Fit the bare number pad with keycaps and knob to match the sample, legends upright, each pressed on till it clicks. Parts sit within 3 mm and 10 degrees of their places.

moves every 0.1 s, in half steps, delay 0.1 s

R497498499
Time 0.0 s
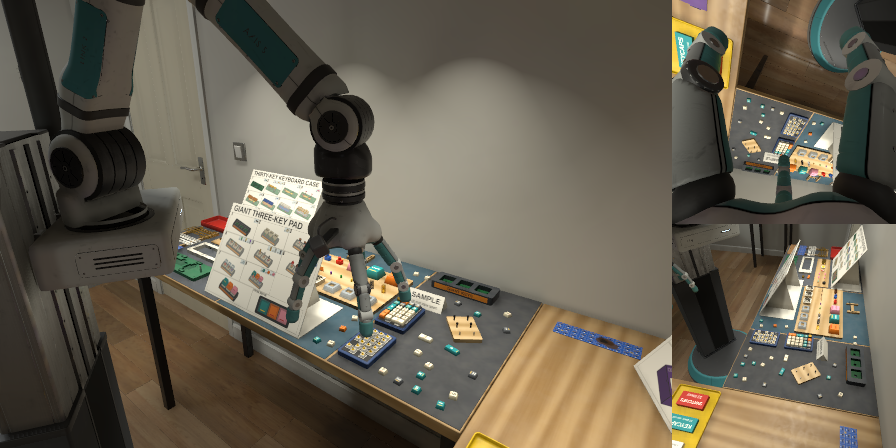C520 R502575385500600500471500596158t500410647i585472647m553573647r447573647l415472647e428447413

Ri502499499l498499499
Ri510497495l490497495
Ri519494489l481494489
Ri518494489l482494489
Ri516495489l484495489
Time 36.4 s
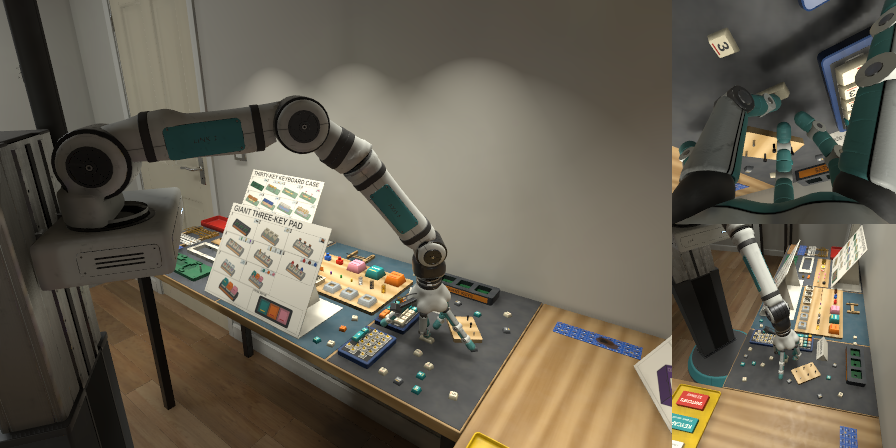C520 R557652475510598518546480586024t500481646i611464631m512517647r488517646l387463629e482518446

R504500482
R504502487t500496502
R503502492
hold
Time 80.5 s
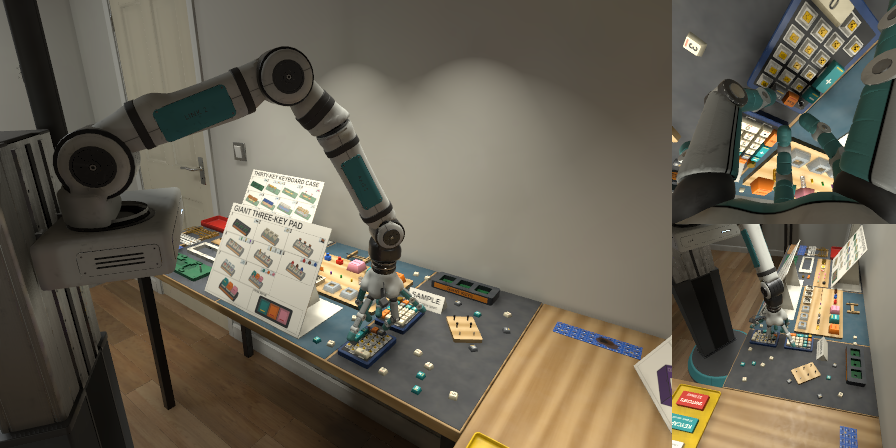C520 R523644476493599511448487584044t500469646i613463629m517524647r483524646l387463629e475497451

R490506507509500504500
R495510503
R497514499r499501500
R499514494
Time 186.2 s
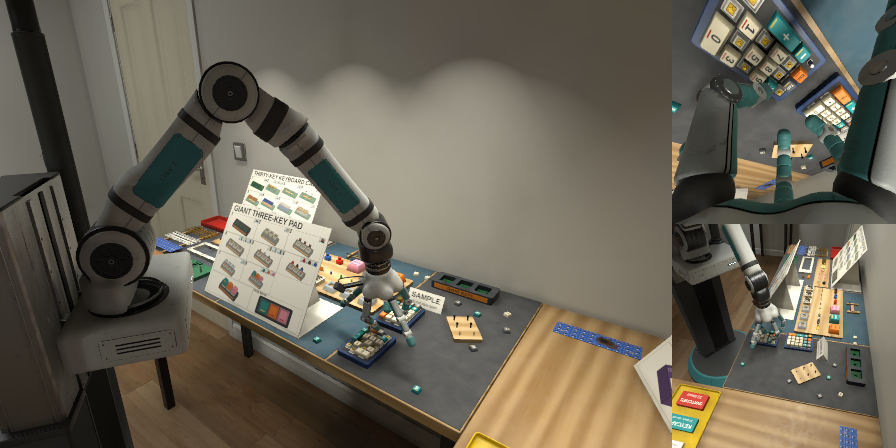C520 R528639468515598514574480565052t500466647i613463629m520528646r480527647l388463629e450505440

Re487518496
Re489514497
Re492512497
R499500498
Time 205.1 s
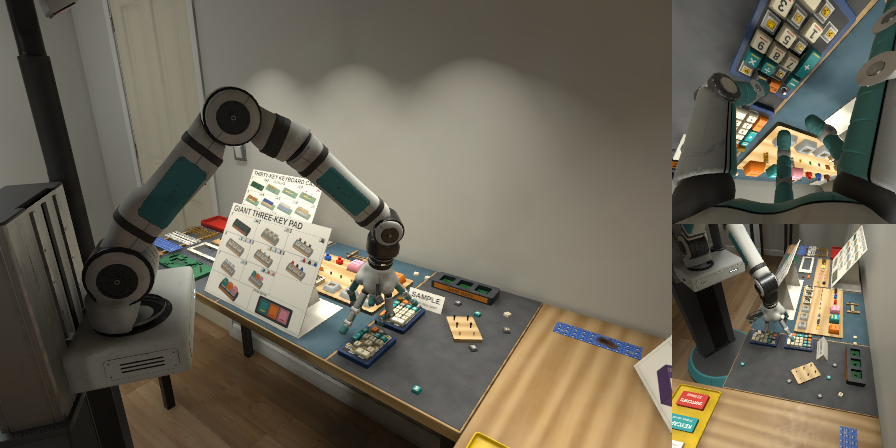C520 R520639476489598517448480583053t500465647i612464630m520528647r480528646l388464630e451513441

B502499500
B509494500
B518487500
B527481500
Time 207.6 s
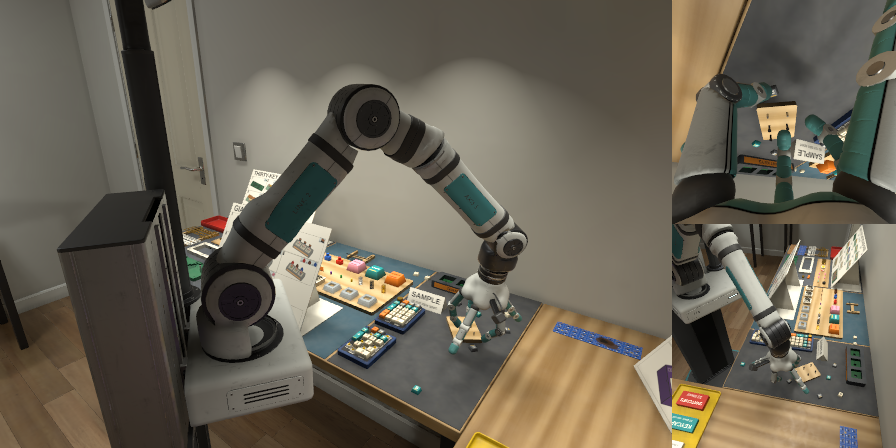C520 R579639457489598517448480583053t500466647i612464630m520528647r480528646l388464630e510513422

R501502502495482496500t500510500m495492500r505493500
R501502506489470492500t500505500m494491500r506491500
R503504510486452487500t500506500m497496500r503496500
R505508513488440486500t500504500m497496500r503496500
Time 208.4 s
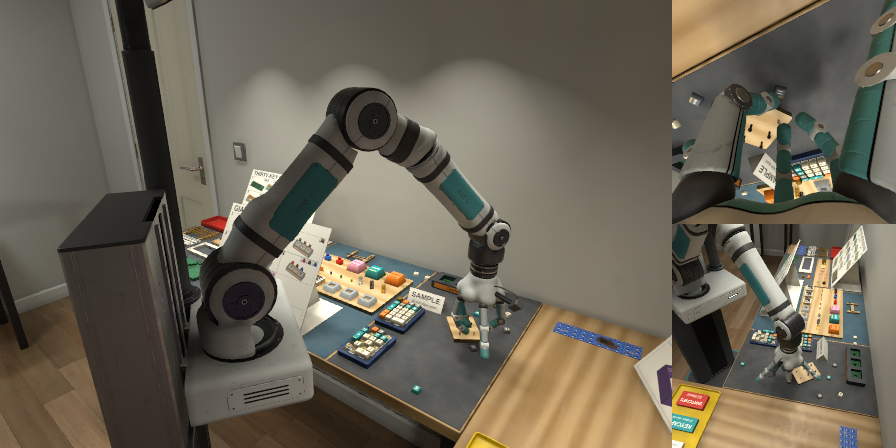C520 R581643461500600500406500534020t500483644i610464632m511515644r489516644l391465633e510515429

R501522502500478500500t500507496i498501502m496494497r504494497l501500500
R500522500502490499500t500496502i502499498m502502502r499501502l496499497
R499514498i503499497
Ri503499497
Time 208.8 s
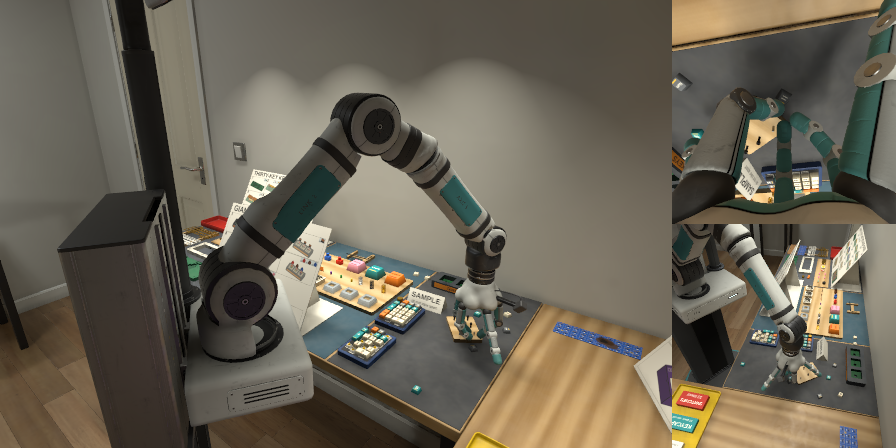C520 R581648461500600500402500519017t500484644i610464632m509513644r490514644l390464632e512517430

hold
Ri502499498
R499498498500500500500r499501500
R501508502
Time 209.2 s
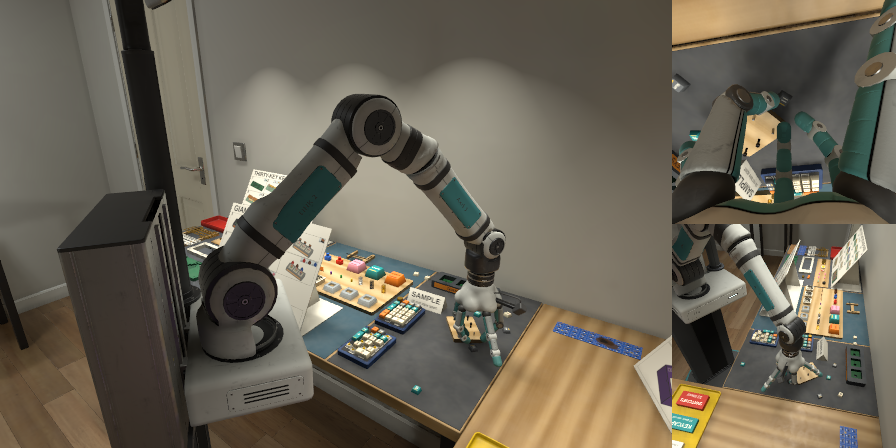C520 R581648461500600500402500519027t500478647i612463630m512517647r488517647l387463629e512517430

R500520504500498500500i501500499
R499526503
R499522498
R499516498
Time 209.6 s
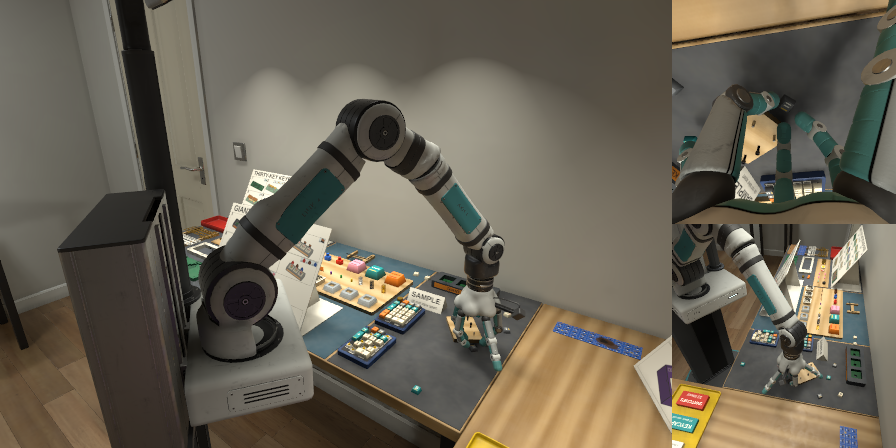C520 R582653462500600500402500518027t500478647i613463629m512517647r487518647l387463629e514520432

R499510498
R499504498
hold
hold
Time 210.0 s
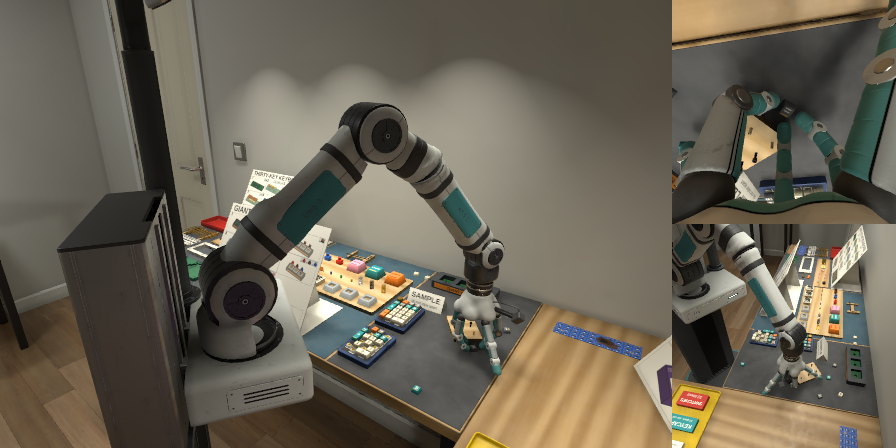C520 R582655462500600500402500519027t500478647i613463629m512517647r488517646l387463629e515521432

Rm501501500
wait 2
Rt500501500m500499500
Rt500505500m497496500r502497500
Rr502496500
Rt500506500m497496500
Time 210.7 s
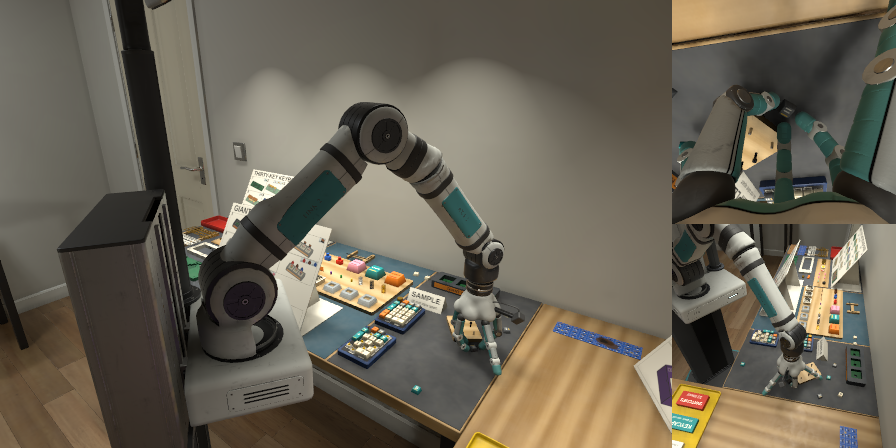C520 R582655462500600500402500519024t500481647i613463629m512516647r488517647l387463629e515521432

Rt500505500m497496500r503496500
Rt500504500m497496500r503496500
hold
Rt500502499i499500501m499499499r500500499l501500501
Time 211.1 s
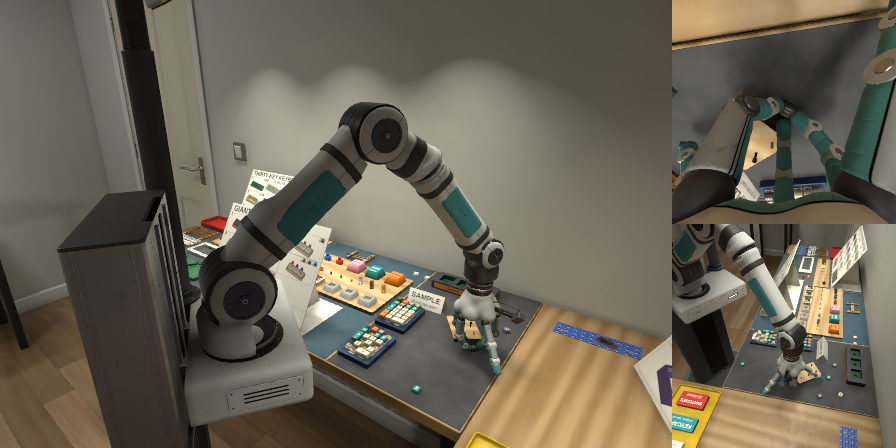C520 R582655462500600500402500519013t500486647i613463629m509512647r491512647l387463629e515521432

Ri498501502l502501502
hold
Rl502501502
Ri499500501
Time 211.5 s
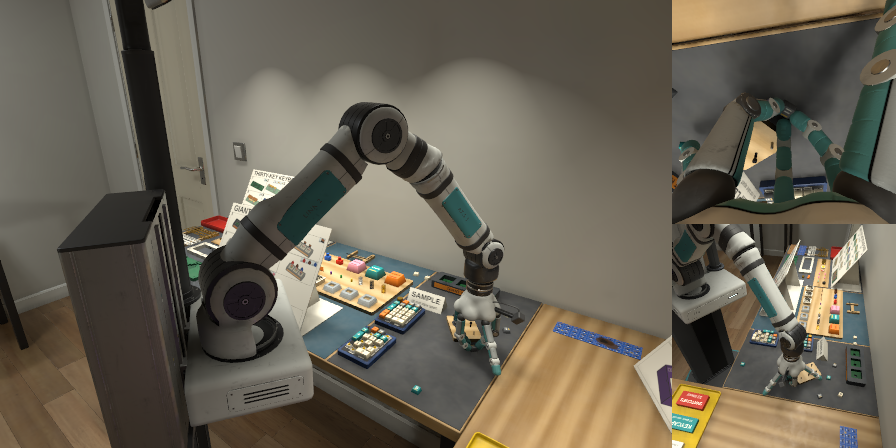C520 R582655462500600500402500519013t500487647i611464631m509512647r491513646l390464631e515521432

Ri499500501l502500501
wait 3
R499496498
R499494498
R499492498i501500499
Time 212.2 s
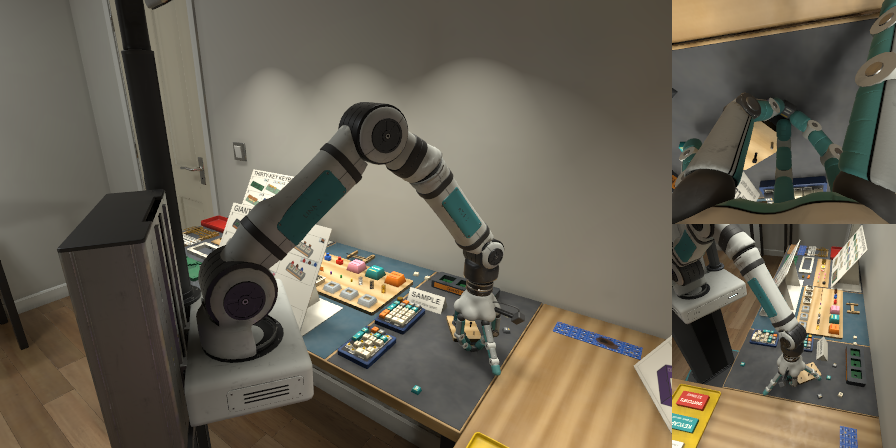C520 R582655462500600500402500519013t500487647i610464632m509513647r491513646l391464632e515521432

R499486498
R498478496
R498466496
R499460498
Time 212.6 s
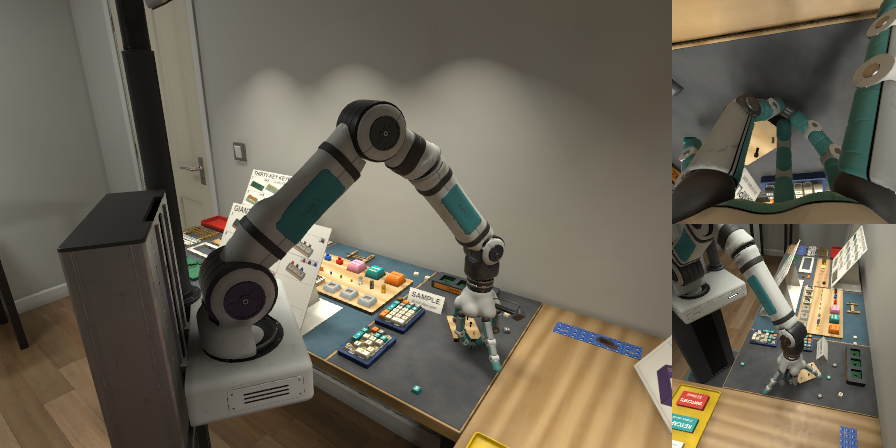C520 R582651462500600500402500519013t500487647i609465633m509513647r491513646l391464632e513518431

R499472498
hold
hold
R499498498
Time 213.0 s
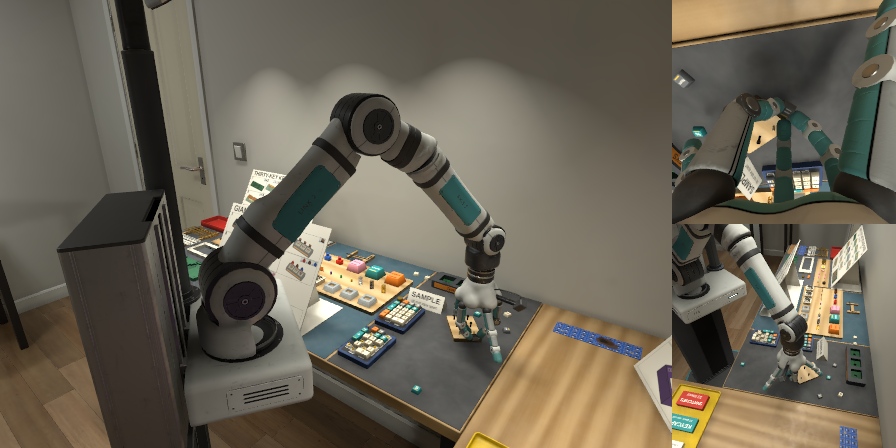C520 R582647462500600500402500519013t500487647i609465633m509513647r491513646l391464632e512517430

R499494498
R496488497500504500500
R495482498500510500500
R488482499500522500500
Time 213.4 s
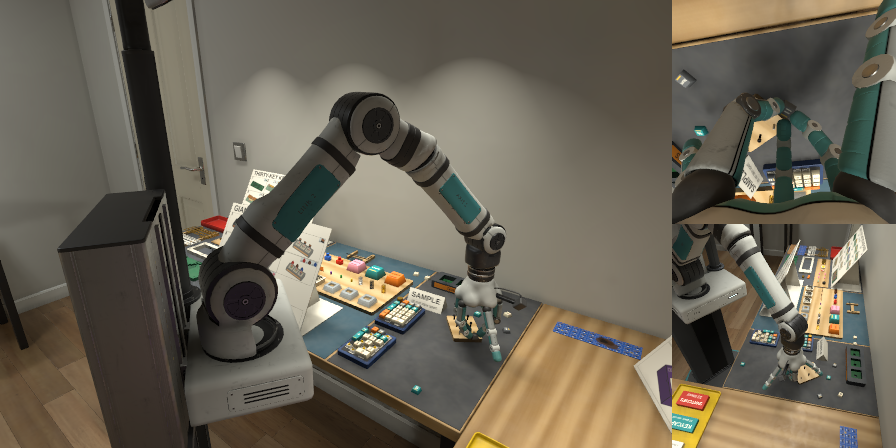C520 R581645462500600500402500522013t500487647i609465633m509513647r491513646l391464632e510516430

R481484499500536500500
R471488501500558500500
R463492503500576500500
R458498502501588502500
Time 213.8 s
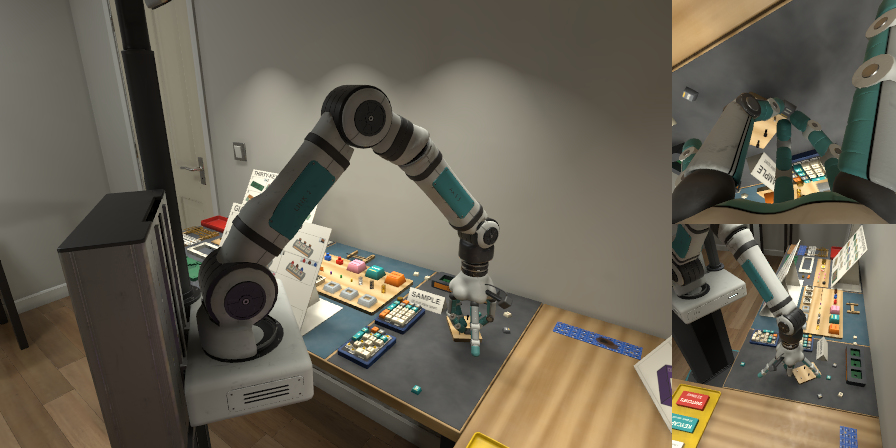C520 R576643463500600500420500559013t500487647i609465633m509513647r491513646l391464632e506512430

R454498502501594502500
R454498502500598500500
R454498504500598500500
R453498504500598500500
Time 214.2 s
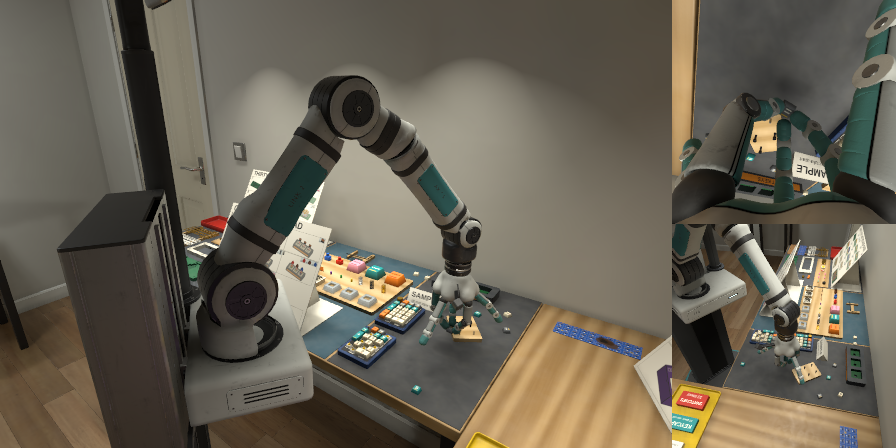C520 R566643464500600500479500598013t500487647i609465633m509513647r491513646l391464632e501509429

R454498504500600500500
R454498502500600500500
R454498502501598502500
R454498504501598502500m500498499
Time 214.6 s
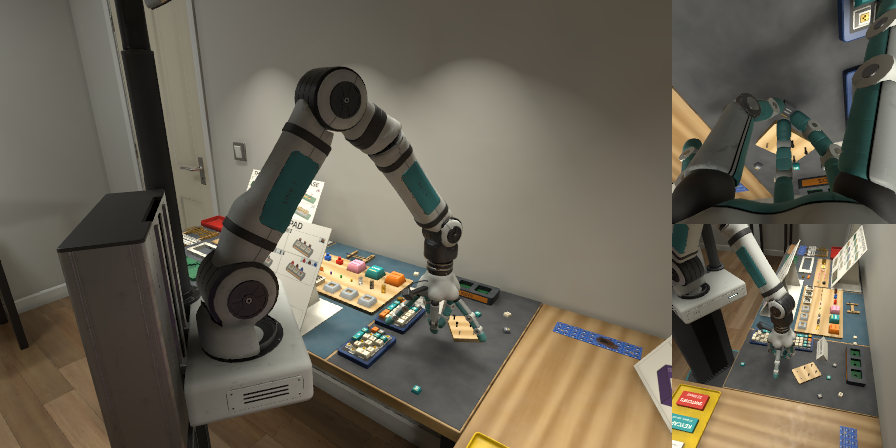C520 R556642465500600500552500586013t500487647i609465633m509513647r491513646l391464632e496505429

R454498504500598500500
R454498502500598500500
R454498502501598502500
R454498504501596502500
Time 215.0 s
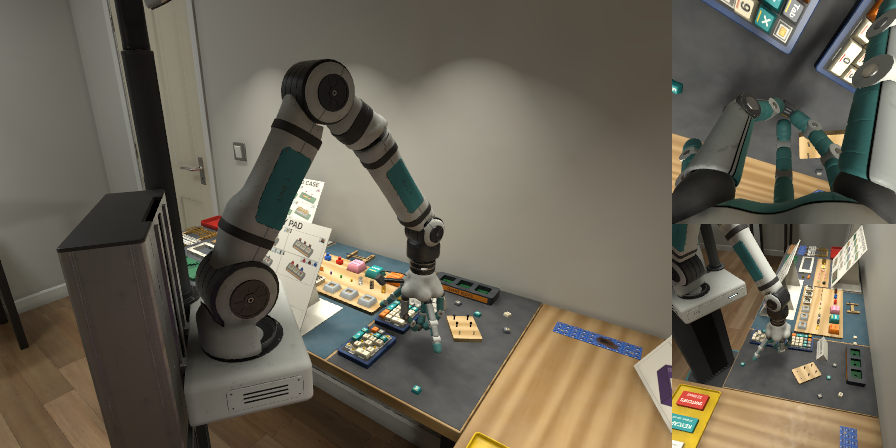C520 R546642466500600500596500528013t500487647i609465633m509512646r491513646l391464632e490503429

R456498503500594500500
R456498503500594500500
R455498501501594502500
R456498503501590502500
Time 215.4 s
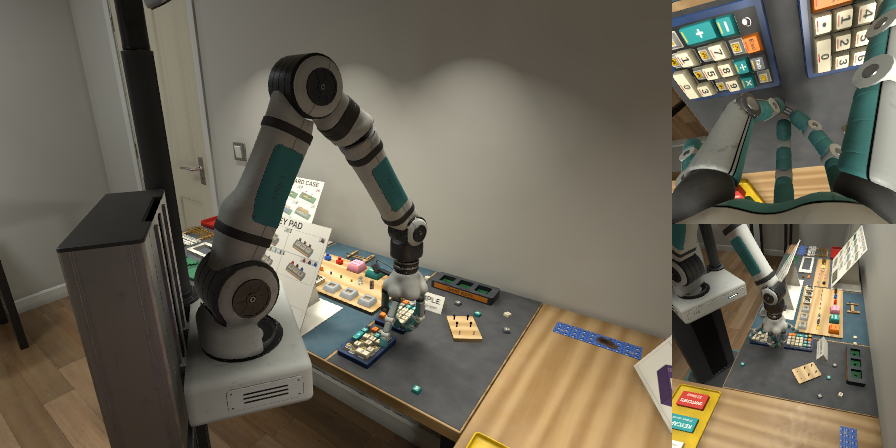C520 R536642467500600500591500459013t500487647i609465633m509512646r491513646l391464632e486500428

R461500503500584500500
R467504501500570500500
R475504500500552500500
R486506498500532500500
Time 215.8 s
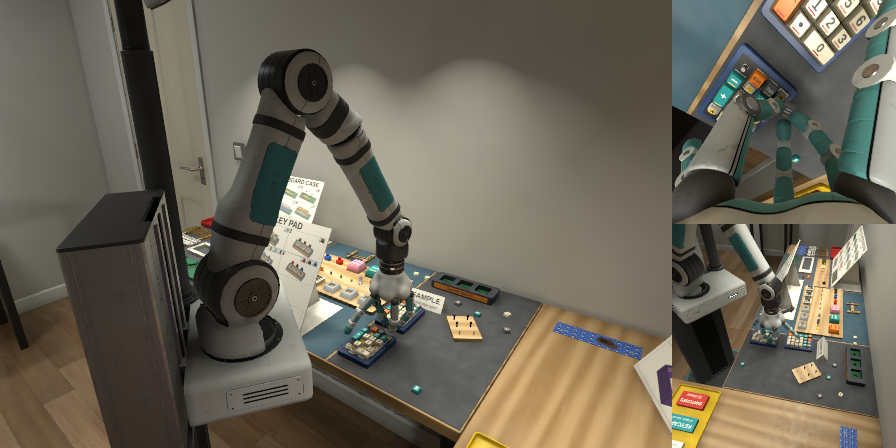C520 R529643468500600500558500418013t500487647i609465633m509512646r491513646l391464632e482499428

R493508499500516500500m499499500
R496506497500506500500
R498502496500502500500
hold
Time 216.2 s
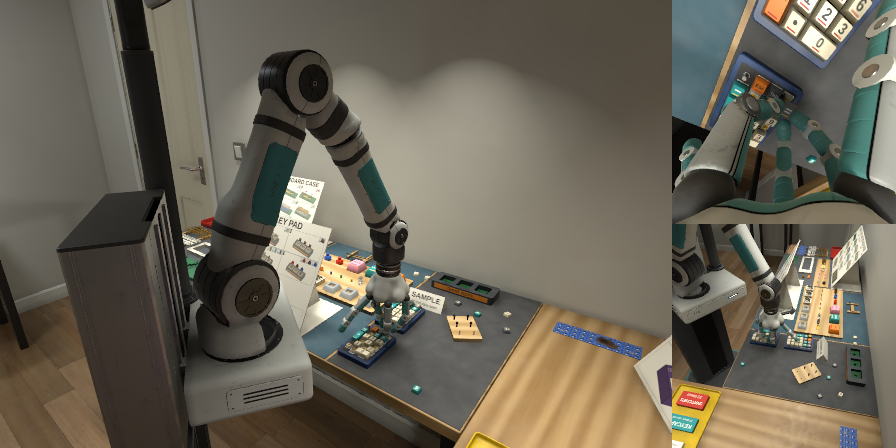C520 R528645468500600500551500414014t500487647i609465633m509513647r491513646l391464632e483500429

R499498498
hold
R499504498500502500500
R498510496500504500500
R498514496
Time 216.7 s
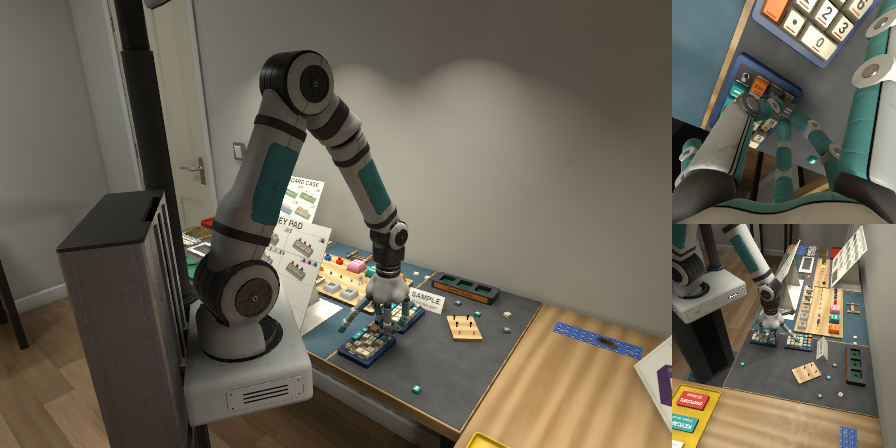C520 R528646468500600500550500413013t500487647i609465633m509513647r491513646l391464632e484500429

R499514498
R499508498
hold
Rm499498499
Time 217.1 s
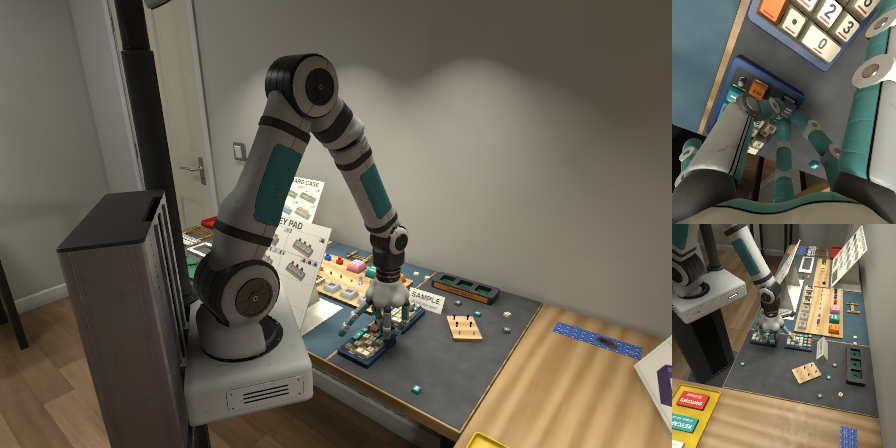C520 R528648468500600500550500413013t500487646i609465633m509513647r491513646l391464632e485501431

hold
Rt500500499i502499498
Rt500500499i501500499m500499500
Rt500499500i501500500m500501500
Rm501501500
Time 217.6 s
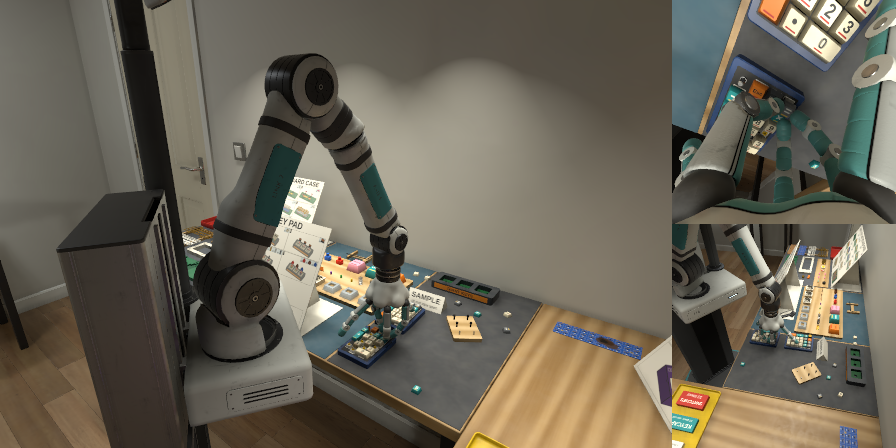C520 R528648468500600500550500413014t500486646i608465634m509513647r491512646l391464632e485501431

Rt500499501i501500499m501501500r499501500
Rt500498500m501501500r499502500
Rt500497500m502502500r498503500
Rt500491500m503505500r496506501l499500499
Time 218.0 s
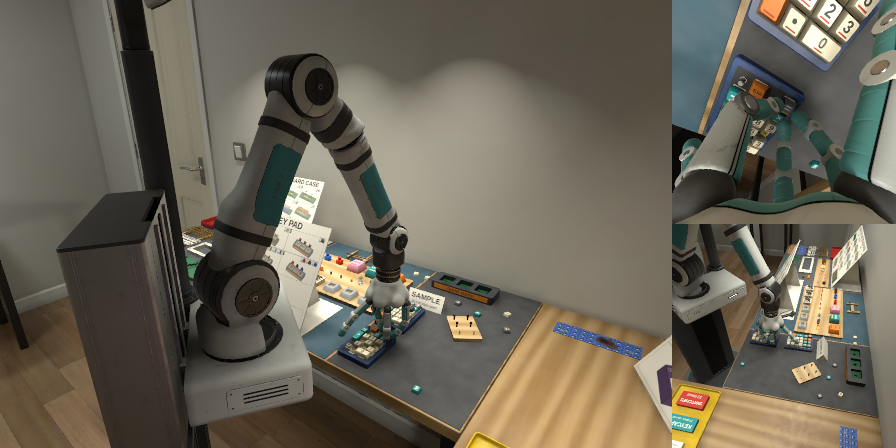C520 R528648468500600500550500413017t500485646i609465633m510514647r490514645l391464632e485501430

Rt500491501i502499498m503504500r496506501l498499498
Rt500491501i503499497l497499498
Ri503498497r498503501l498500499
R499492498r498502501l498500499
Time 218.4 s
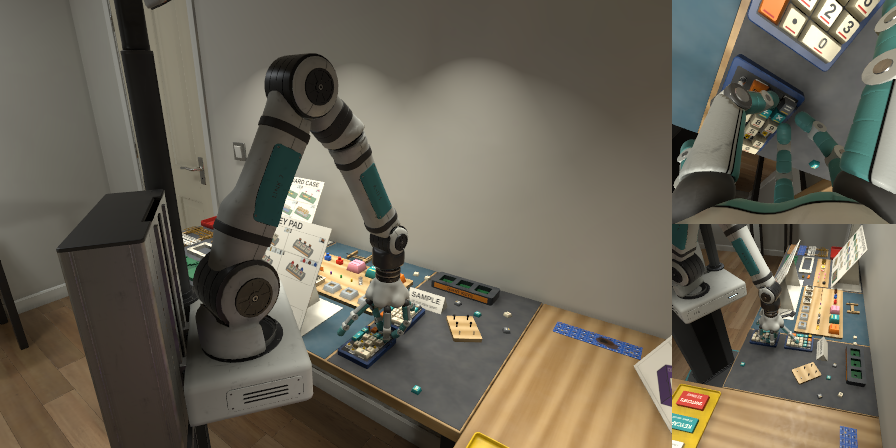C520 R528648468500600500550500413030t500476647i611464630m513518647r487519646l388463630e485501430

R499482498
R499484498t500501500r499500500
R498492496t500503500r501499500
Rt500504500
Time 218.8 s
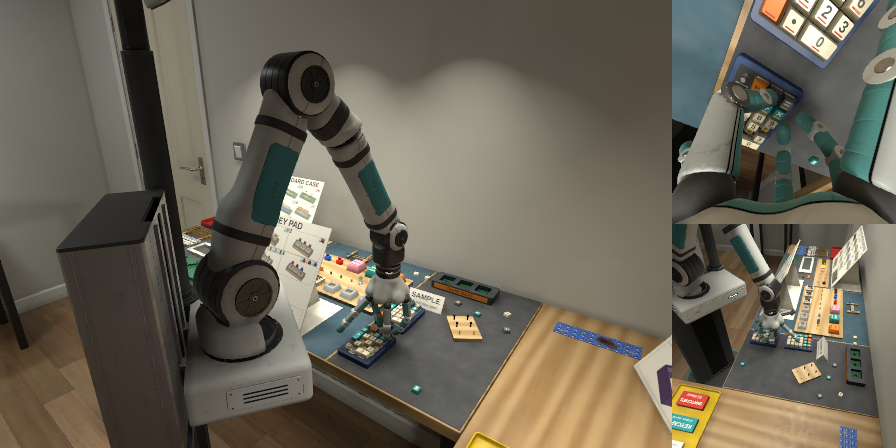C520 R528646468500600500550500413031t500476647i613463629m513518647r485520647l387463629e483500429

Rr502498500
Rt500499500m501501500r501500500
R503496492496500497500t500495500m503504500r498503500
R510490484489500492500t500492500m505507500r495506500
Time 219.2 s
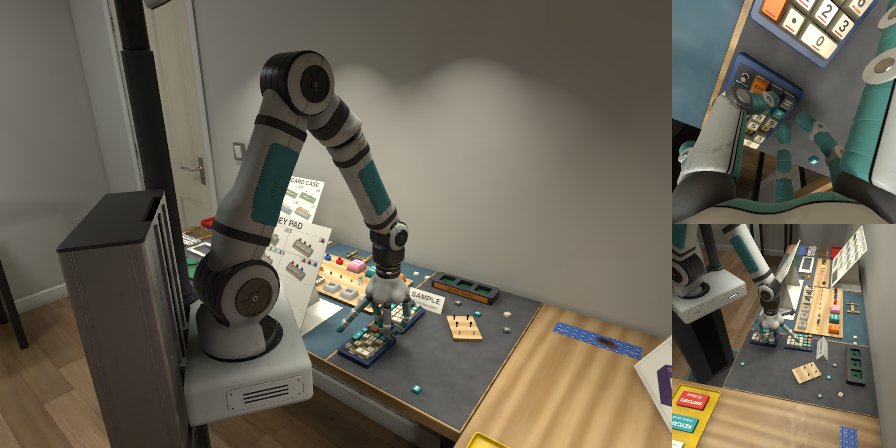C520 R529645467500600499550498413031t500476647i612463629m513519647r487519647l387463629e483500429

R517490477483500489500t500490500m507509500r493509500
R520494474478500489500
R516500478481500490500
R510506485489500492500r499502500
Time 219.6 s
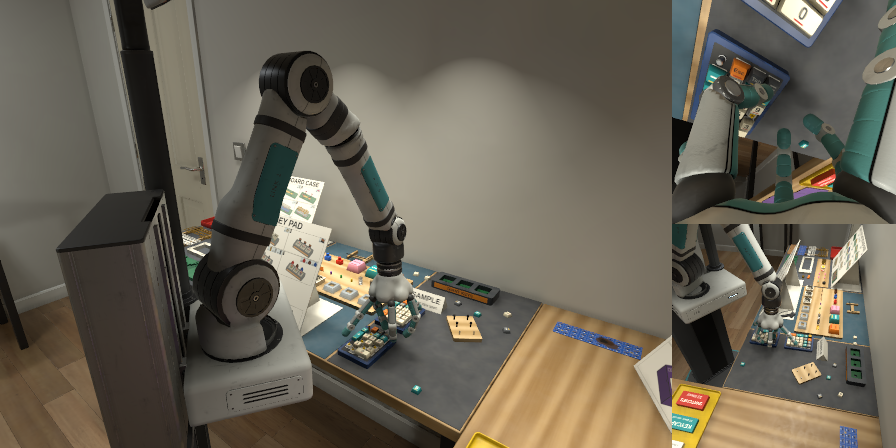C520 R533644462508599485549483415051t500467647i612463629m520527647r480527647l387464629e483500431

R503510492
R500512496
R496514502
R496514505
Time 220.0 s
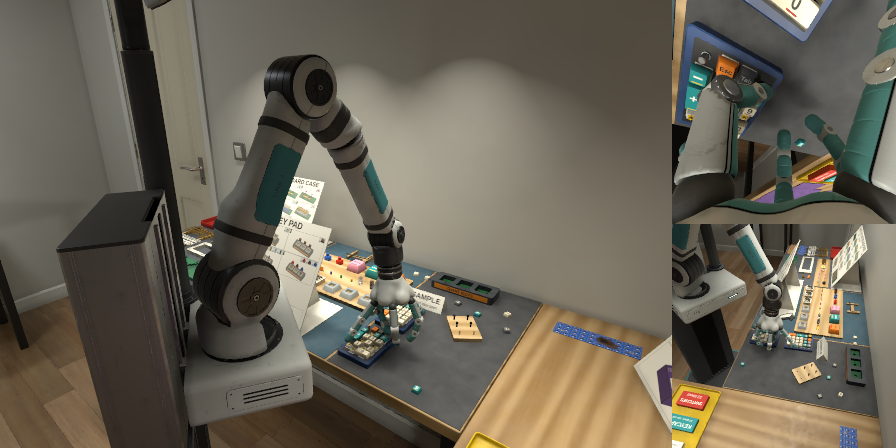C520 R533647462510598483549481415050t500469646i612463629m520528647r480528647l387464629e485502432

R493518504t500497501
R493520504t500494502
R494524501t500490504
R497526499t500486506
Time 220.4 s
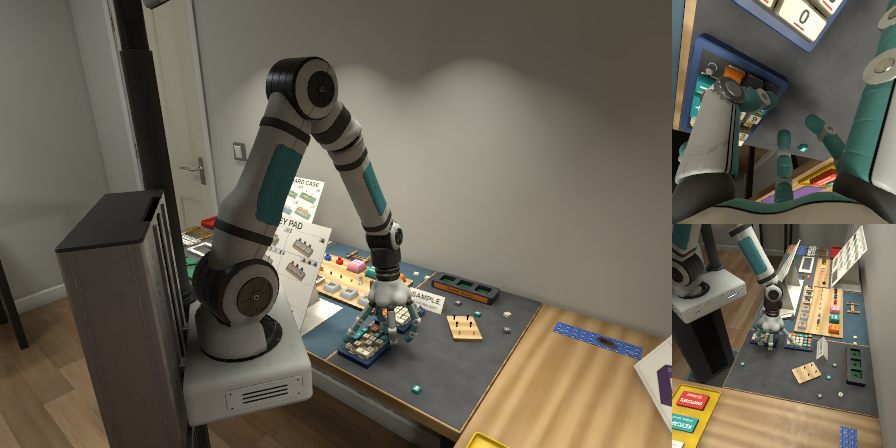C520 R532649463510598484549482415045t500477641i612463629m520528647r480528647l387464629e486502434

R496528497t500483508
R496530497t500479509
R497530495t500475511
Rt500470512
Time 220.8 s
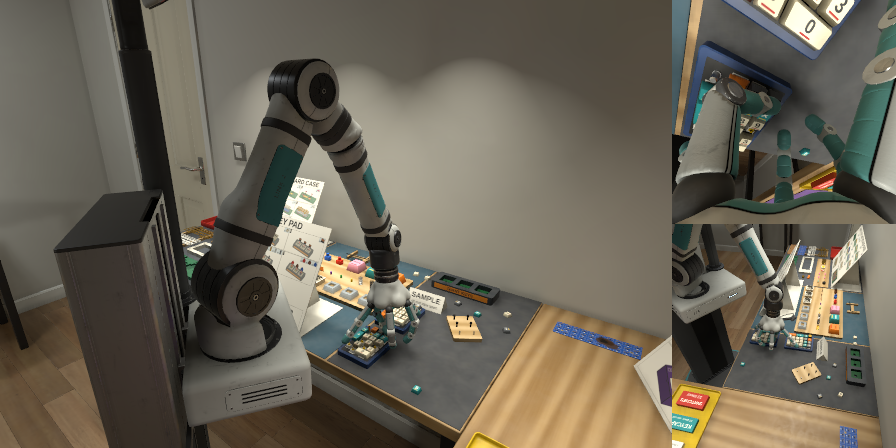C520 R532650464510598485549482415042t500481638i612463629m520528647r480528647l387464629e486503435

R502516490t500466513
R504504487t500463514
R505494484t500461512
R507488483t500462510
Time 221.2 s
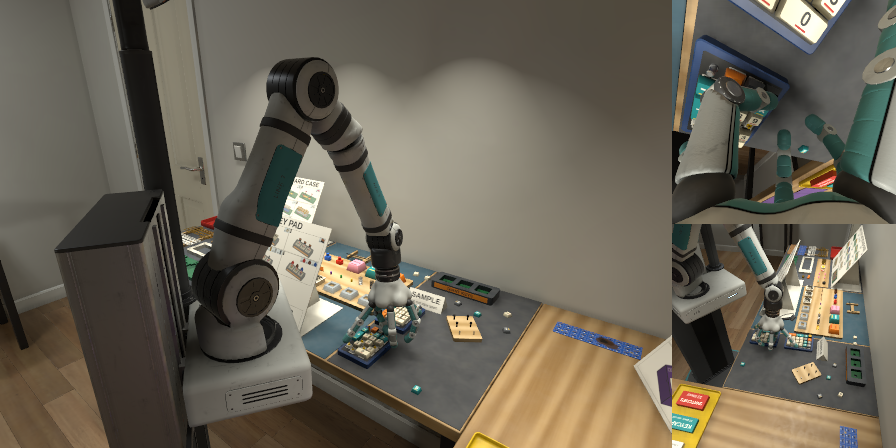C520 R533648462509598485549482415049t500471645i612463629m520528647r480528647l387464629e485502433

R505480488t500466507
R500472496
R493466495t500487500
R486466487t500509499
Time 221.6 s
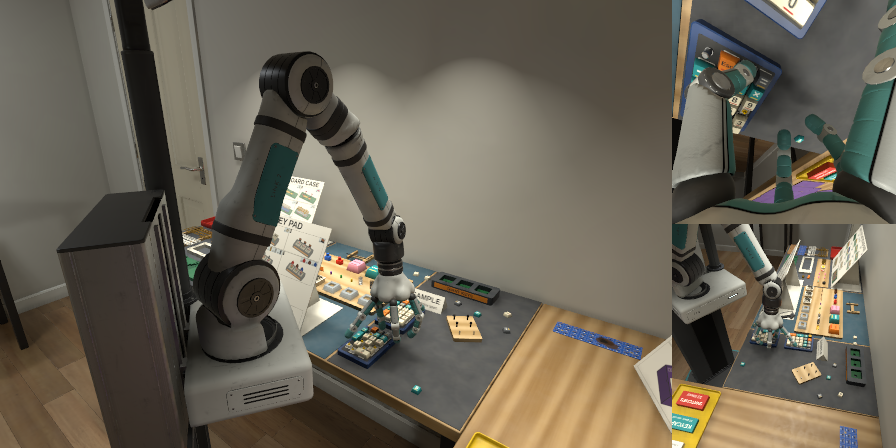C520 R533642461510598483549481415070t500439652i612463629m520528647r480528647l387464629e481499429

R489476488t500523496
Rt500524496
hold
R499500498t500508498
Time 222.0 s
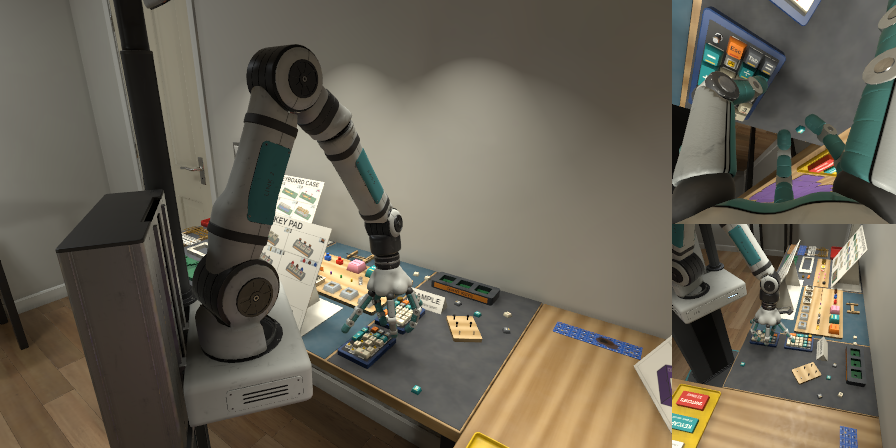C520 R532639460510598483549481415054t500463648i612463629m520528647r480528647l387464629e479498427

Rt500503499
R498496496
R499492498
R499490498
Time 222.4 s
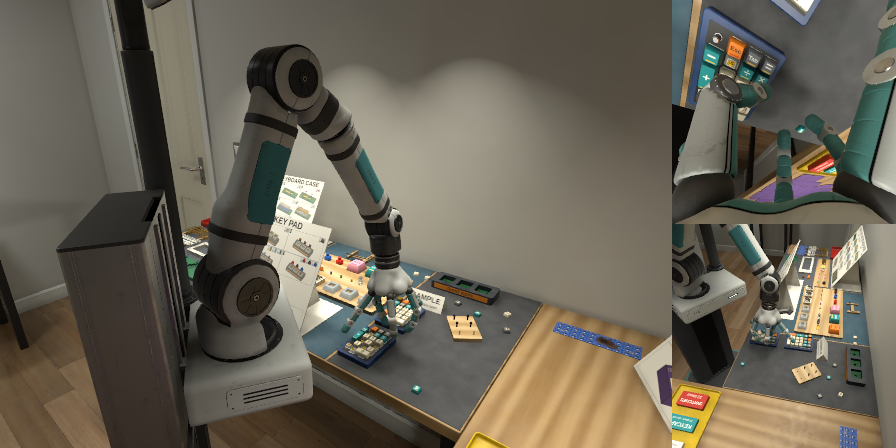C520 R532638460510598483549481415052t500466647i612463629m520528647r480528647l387464629e478498426

R499490498
hold
hold
R501498497
hold
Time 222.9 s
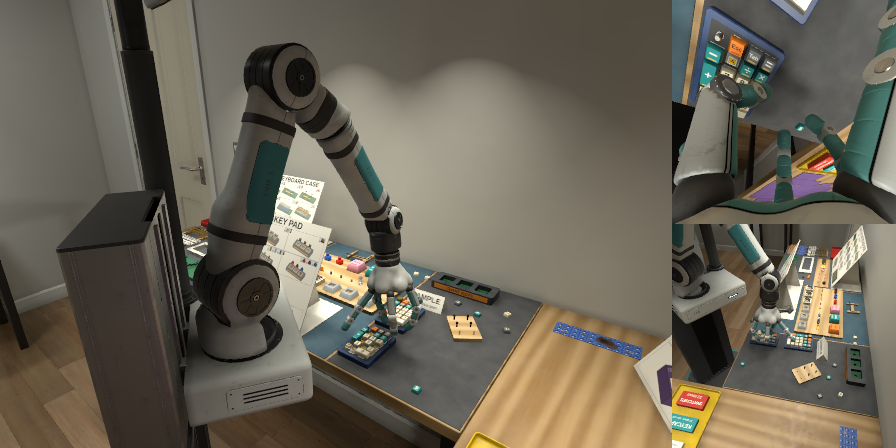C520 R532637460510598483549481415052t500466647i612463629m520528647r480528647l387464629e478497426

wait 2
Rt500498500m501501500r499501500
Rt500487504i494502505m507510503r492510504l506502505
Rt500470505i485505511m519526504r481526505l515505511
Rt500454501i477508515m528538501r472538501l523507515
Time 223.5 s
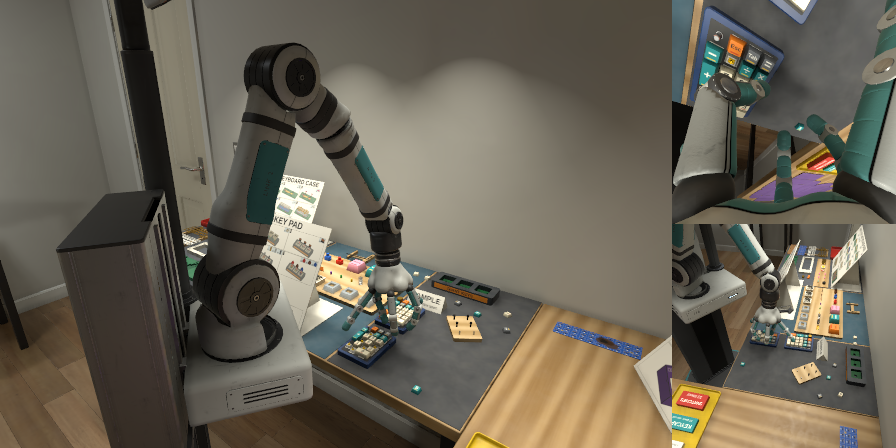C520 R532637460510598483549481415075t500454650i607465634m527537650r473537650l392465634e478497426

Rt500458497i478507513m526536497r474536496l522507513
hold
Rt500487496m508511496
Rt500495498
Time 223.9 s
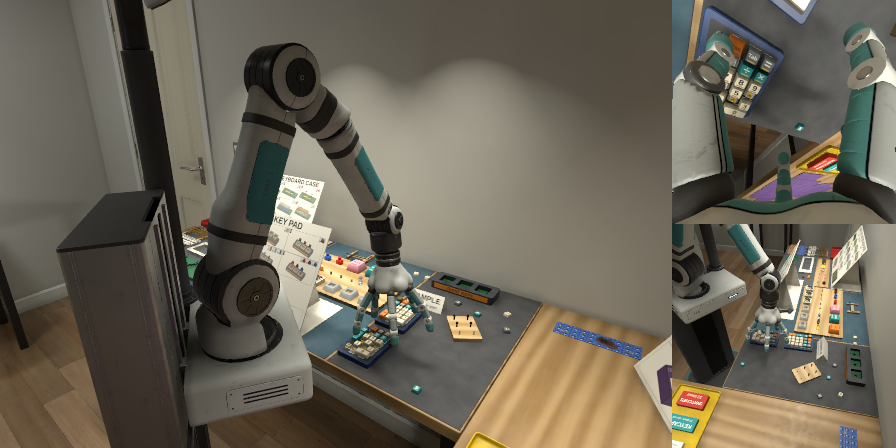C520 R532637460510598483549481415158t500412648i587472646m552571648r448571647l413472646e478497426

hold
hold
R501498497517498511500t500508500i497501500m498498500r502498500l503501500
R504498495533494521500t500511500i494502500m496495500r504495500l506502500
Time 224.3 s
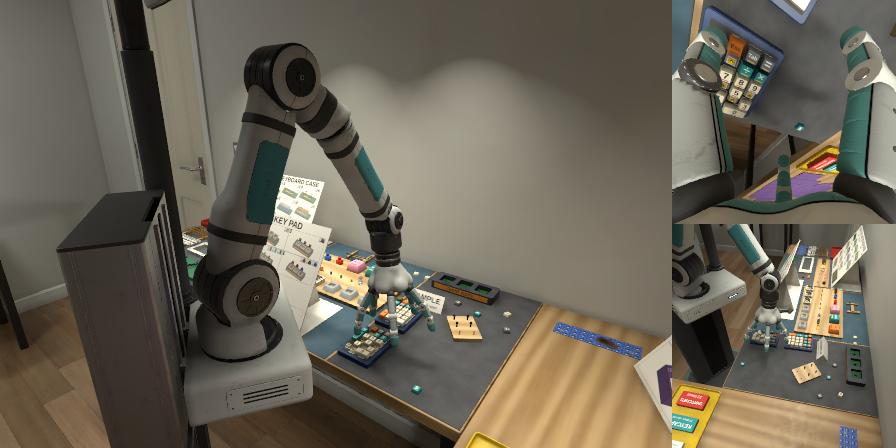C520 R532637460506599488550486414158t500411647i585472647m553572647r448572647l415472647e478497425

R519498497528486515500t500512500i491503500m495493500r506492500l509503500
R531498504512476505500t500509500i490503500m494492500r506491500l510503500
R545500513503460501500t500507500i490504500m494492500r506491500l510503500
R560502516500446500500t500505500i490504500m494491500r506491500l510503500
